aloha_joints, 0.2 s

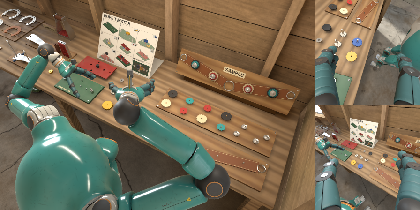R joints 110 52 -33 128 -94 78 -32, 327 55 1322, 48 72 -50, 82 -58 -6, 126, tips 0 -75 146, 12 74 147, -12 74 147. L joints -19 60 63 122 -58 99 -121, 241 406 1073, 33 -64 -70, -79 -59 16, 126, tips 0 75 145, 12 -74 147, -12 -74 147. Torso joints 473. Base. Camera 72 -467 1949, 34 50 -80, 80 -60 -3
[-0.325, 1.050, 1.101, 2.121, -1.012, 1.731, -2.110, 1.00, 0.000, 0.075, 0.145, 0.012, -0.074, 0.147, -0.012, -0.074, 0.147, 1.916, 0.903, -0.573, 2.226, -1.644, 1.358, -0.562, 1.00, 0.000, -0.075, 0.146, 0.012, 0.074, 0.147, -0.012, 0.074, 0.147, 0.473, 0.000, 0.000, 0.000]

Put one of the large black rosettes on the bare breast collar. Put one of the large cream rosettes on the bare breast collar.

[-0.221, 1.104, 0.939, 2.103, -1.056, 1.774, -2.083, 1.00, 0.000, 0.075, 0.145, 0.012, -0.074, 0.147, -0.012, -0.074, 0.147, 1.919, 0.903, -0.572, 2.225, -1.643, 1.359, -0.562, 1.00, 0.000, -0.075, 0.146, 0.012, 0.074, 0.147, -0.012, 0.074, 0.147, 0.473, 0.000, 0.000, 0.000]
